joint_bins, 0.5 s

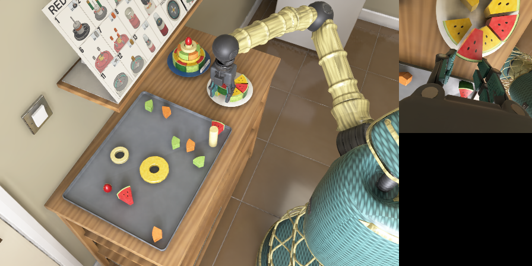R joints 127 64 76 117 -67 -101 -24, 588 -321 946, -1 -1 -100, -98 22 0, 49. Torso joints 379. Camera 481 570 2036, 11 -53 -84, -97 -22 1

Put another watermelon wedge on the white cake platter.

127 129 126 131 126 131 128 108 128
